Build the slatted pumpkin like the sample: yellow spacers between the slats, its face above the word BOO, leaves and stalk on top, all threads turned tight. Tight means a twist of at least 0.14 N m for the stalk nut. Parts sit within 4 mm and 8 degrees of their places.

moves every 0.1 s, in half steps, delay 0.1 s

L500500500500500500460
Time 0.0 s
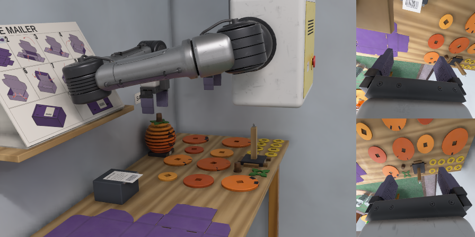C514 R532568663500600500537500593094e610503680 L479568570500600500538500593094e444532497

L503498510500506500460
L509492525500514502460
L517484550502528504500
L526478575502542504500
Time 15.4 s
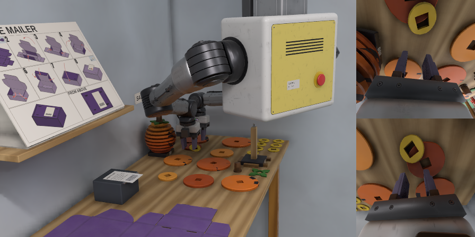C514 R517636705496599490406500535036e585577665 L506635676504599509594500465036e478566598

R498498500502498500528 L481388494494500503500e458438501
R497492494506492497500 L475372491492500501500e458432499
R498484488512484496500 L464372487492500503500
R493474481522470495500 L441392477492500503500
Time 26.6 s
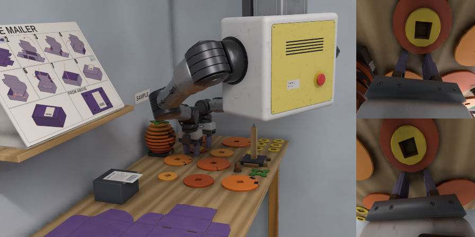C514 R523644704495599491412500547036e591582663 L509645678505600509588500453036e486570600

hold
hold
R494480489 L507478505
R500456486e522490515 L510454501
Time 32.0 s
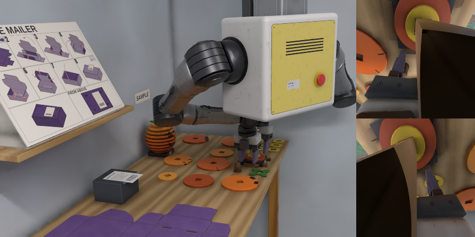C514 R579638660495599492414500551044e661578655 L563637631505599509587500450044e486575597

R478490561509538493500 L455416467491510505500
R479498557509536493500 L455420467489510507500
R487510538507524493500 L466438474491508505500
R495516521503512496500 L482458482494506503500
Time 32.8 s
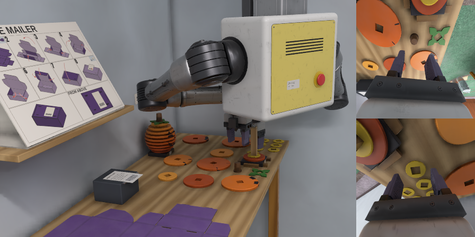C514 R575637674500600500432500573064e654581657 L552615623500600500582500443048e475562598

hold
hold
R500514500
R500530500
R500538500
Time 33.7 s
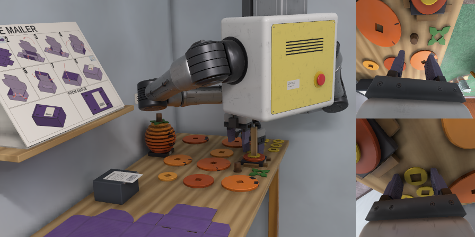C514 R575645674500600500432500573064e653583656 L552615623500600500582500442048e475562598

R500498500500500500483
R500500500
hold
hold
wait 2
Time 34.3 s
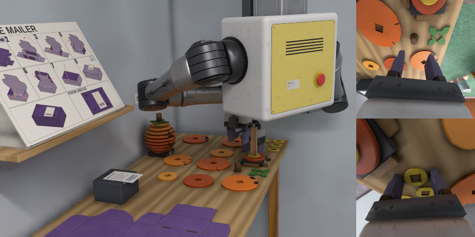C514 R575645674500600500432500573062e653583656 L552615623500600500582500442048e475562598

hold
hold
hold
R500500500500500500496
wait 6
R498478500
R490456501
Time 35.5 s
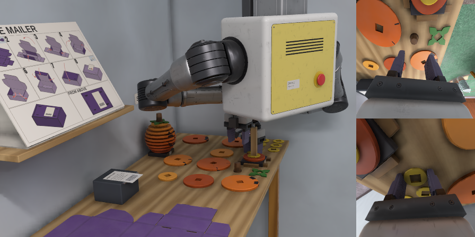C514 R575645674500600500432500573051e653583656 L552615623500600500582500442048e475562598

R462440505
R434440505
R430452503
R448470501
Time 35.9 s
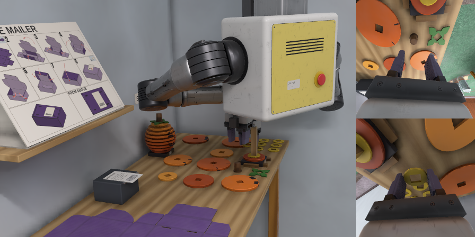C514 R568634675500600500432500573051e648583659 L553615623500600500582500442048e475562598

R476486501
hold
L500500500
R500500500
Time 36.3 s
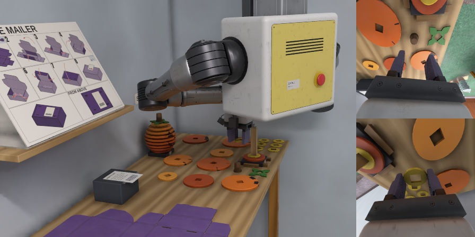C514 R561630675500600500432500573051e641584661 L552615623500600500582500442048e475562598

hold
R500490500e500492498 L500492500e500490500
R500474500e500478498 L500476500e500474500
R498458500e500462500 L500458500e498458500
R498448500e502454502 L500448502e498452502
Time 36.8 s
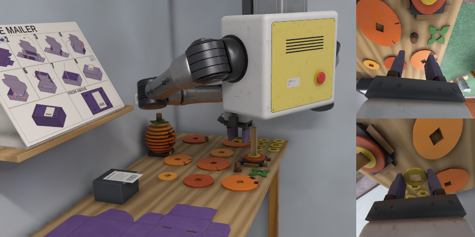C514 R561628675500600500432500573051e641582661 L552613623500600500582500442048e475559598

R500448500e502452502 L500446500e498452502
R500452502e502454500 L500452500e500454500
R500456500e502454500 L500456500e500456500
R500456500e502456500 L500458500e500456500
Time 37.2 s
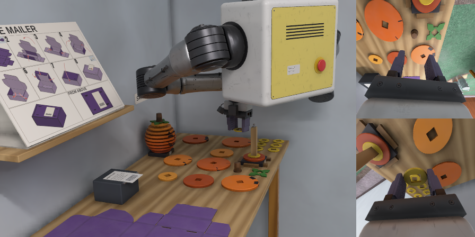C514 R561617675500600500432500573051e641572661 L552602623500600500582500442048e475549598

R500464500e502460498 L500464500e500460498
R500480500e501472496 L500480500e502474498
Le500490498
hold
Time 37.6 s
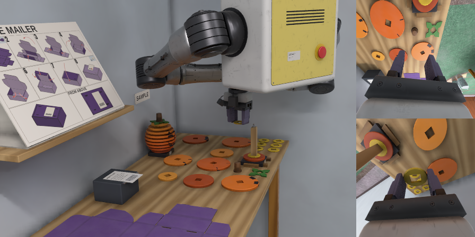C514 R561610675500600500432500573051e641564661 L552595623500600500582500442048e475542598

hold
hold
hold
B500501495
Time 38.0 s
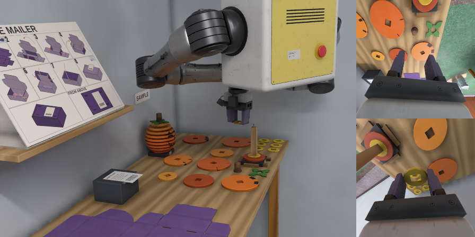C514 R561610675500600500432500573051e641564661 L552595623500600500582500442048e475542598

B499503482
B497505466
B495506450
B494508438
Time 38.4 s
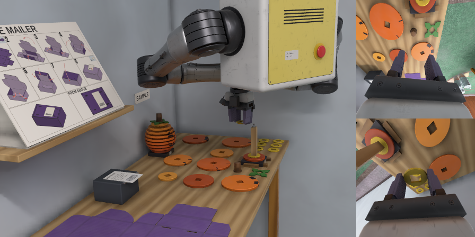C514 R566610675500600500435500576051e646564657 L555595623500600500579500439048e477542602

B494509430
B493509427
B492508428
B492507432
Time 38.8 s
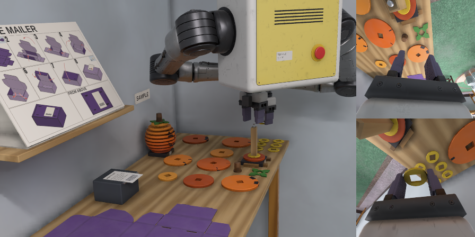C514 R589610669500600500451500587051e664564637 L568595621500600500566500425048e487542615

B493506441
B494505454
B496503470
B498501486
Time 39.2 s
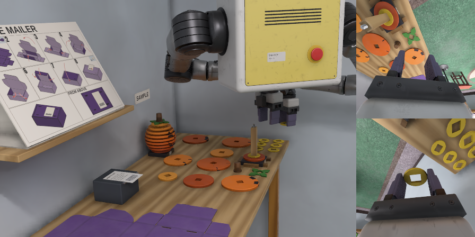C514 R609610660500600500467500594051e677564615 L580595616500600500552500414048e499542625

R500500502
hold
hold
hold
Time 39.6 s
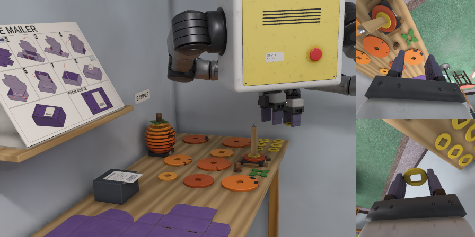C514 R612610659500600500469500595051e679564612 L582595615500600500550500413048e501542626

hold
L480508505500512500500
L457520510500526500500
L425534516500544500500
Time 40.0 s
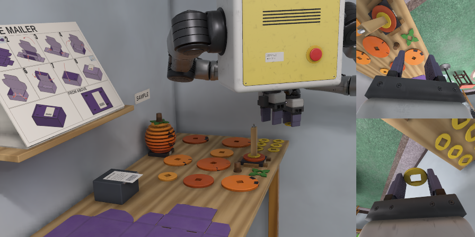C514 R612610659500600500469500595051e679564612 L581596616500600500547500412048e500541626

R496500497 L404544521500558500500
R484500482500504500500 L390550522500568500500
R467500462500508500500 L382552523500572500500
R445502435500514500500 L380554524500574500500e408472474
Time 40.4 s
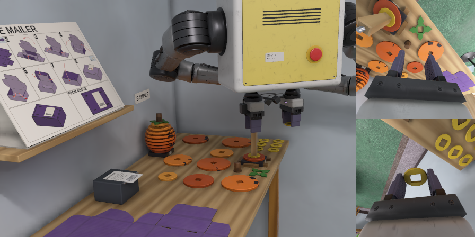C514 R611610658500600500470500595051e678564612 L563604620500600500510500401048e483539623

R426502411500518500500 L380554526500574502500e416468473
R414500398500520500500 L382552525500574502500e421470470
R410500395498520500500 L382554523500574500500e427474467
R408500395498520500500e432552489 L382554523500574500500
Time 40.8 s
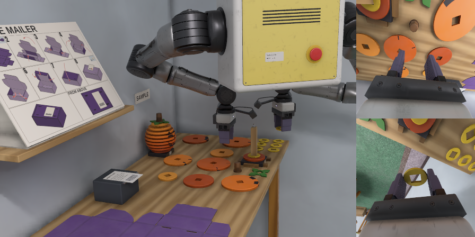C514 R597610641500600501481500598051e672572609 L538615625500600500459500409048e465533617

R406500395500522500500e431532511 L382552525500574500500
R399504404500522500500e422512538 L386550525500572500500e442500457
R392510417498522500500e406504551 L394548524500568502500e445518449
R380516433498522500500e386510539 L417538517500552502500e458522455
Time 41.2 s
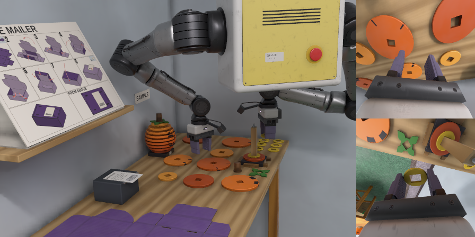C514 R577611620500600501496499600051e657579611 L514626630500600500419500441048e452530610

R374520448500522500500e374514524 L445524511502534500500e476510473
R370524462500522500500e367520503 L474512505500518500500e489502489
R367526471500522502500e367522485
R365526471500522502500
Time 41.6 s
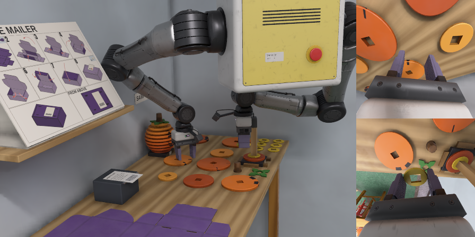C514 R552615608501600500512500599051e632582616 L501632632500600500406500466048e446533603

R367526473500522502500
R374526474500520500500
R388524478500518500500
R422524486500512502500
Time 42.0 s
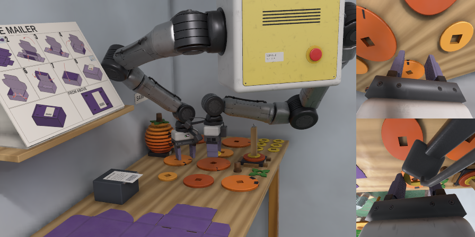C514 R525620602501600500528500596051e605585609 L501632632500600500406500466048e446533603

R455524494500508502500
R484518498
hold
hold
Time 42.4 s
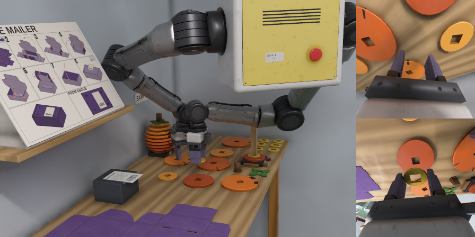C514 R513624600500600500534500594051e594584605 L501632632500600500406500466048e446533603

hold
hold
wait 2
R500518500
R500538502
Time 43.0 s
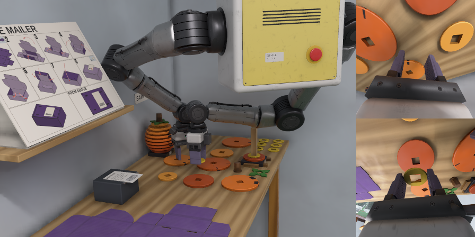C514 R513625600500600500534500594051e594584605 L501632632500600500406500466048e446533603

R500562502
R498574502
R498566502
R500548500500500500510
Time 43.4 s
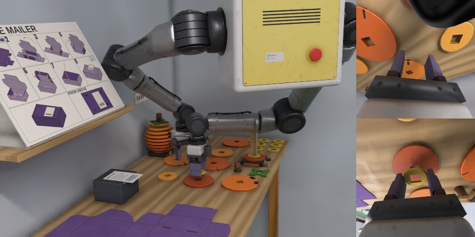C514 R513638601501600500534500594051e594586602 L501632632500600500406500466048e446533603

R500524500500500500509
hold
hold
hold
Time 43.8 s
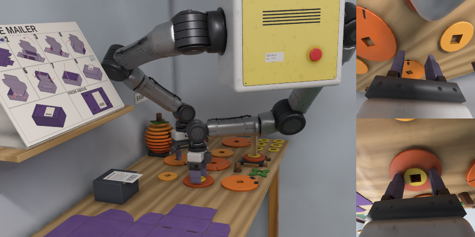C514 R513642601501600500534500594060e594587600 L501632632500600500406500466048e446533603

hold
R502486498500504500500 L501502494
R503474494500510500488 L504504487
R508476481500528500500e511508493 L507508477
R512486468500546500500 L510510468
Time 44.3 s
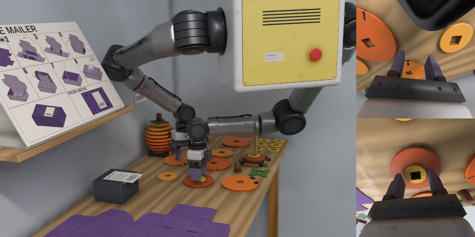C514 R513640600500600500537500593051e594587600 L502633631500600500406500466048e446533603

R516494456500564500500 L513512460
R517496447500574500500 L514514456
R517496445500576500500 L513512460
R516496452500570500500 L512510466
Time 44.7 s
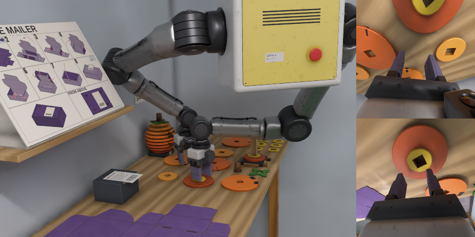C514 R516637592500600500571500570048e598592592 L504635624500600500406500466048e446536601

R513498464502554500500 L509508477
R509498477502536500500 L506506485
R505498489500518500500
L500500498
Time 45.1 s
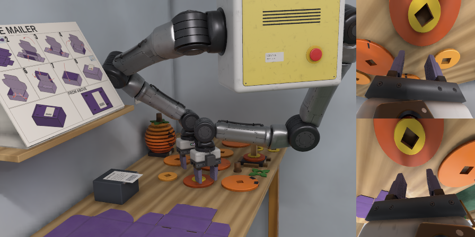C514 R519637584500600500593500537048e600596581 L506637618500600500406500466048e446538600

hold
hold
hold
R498518500 L500518500
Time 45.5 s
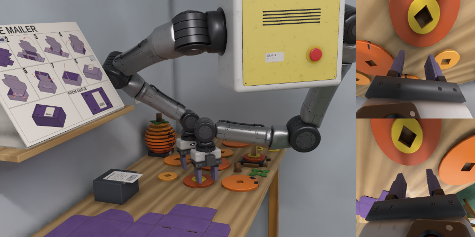C514 R519637584500600500594500534048e600596580 L506637618500600500406500466048e446539600

R498534500 L500534500
R500542500 L500542500
R500536500e500498502 L502536500
R497522508 L503522494
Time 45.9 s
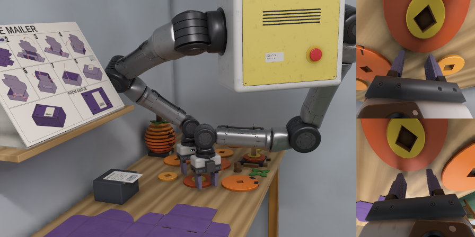C514 R519643584500600500594500534048e600597579 L506643618500600500406500466048e447542600

R496508515 L504506487
R495500511
L503500490
hold
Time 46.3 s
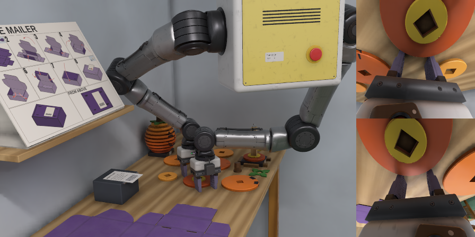C514 R518645584500600499594500535048e600596580 L506645617499600501406500466048e448544600

L503502490498500498500
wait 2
R499478508 L505478491
R504454512 L509454495
R522430527 L528432511
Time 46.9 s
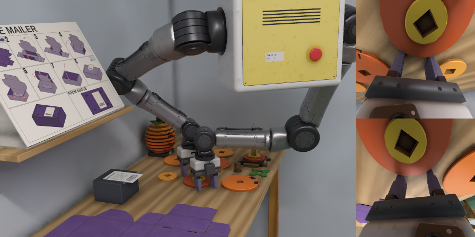C514 R518644584500600499594500535048e600596580 L506644617499600501406500466048e448543600

R542420543 L548422526
R562420558 L568422540
R571426563e555498547 L576426545e543464553
R573428565 L579428546e552462556
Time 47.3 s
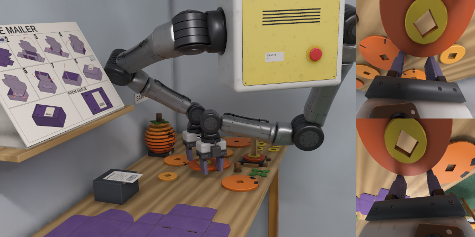C514 R526629590500600499594500535048e606596585 L514629623499600501406500466048e450536605

R573426565 L579428548
R573426565e554482560 L577430548
R573428565e562462593 L579430546
R573430567e571446612 L579432550498500498500
